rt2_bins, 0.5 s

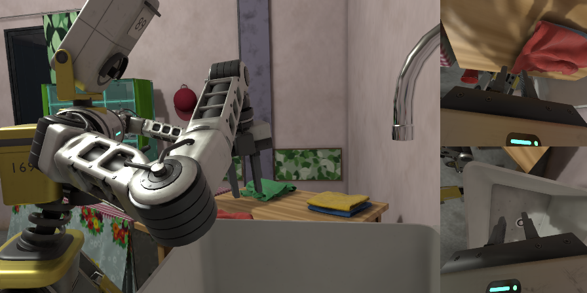R 371 -211 237, 14 10 -98, 99 6 15, 34. L 287 356 90, -18 -46 -87, 73 -66 20, 28. Base. Camera 230 -863 400, 14 98 -12, 99 -15 -5

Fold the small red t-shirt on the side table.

0 128 128 128 128 128 128 177 154 104 128 128 128 108 191 128 128 148
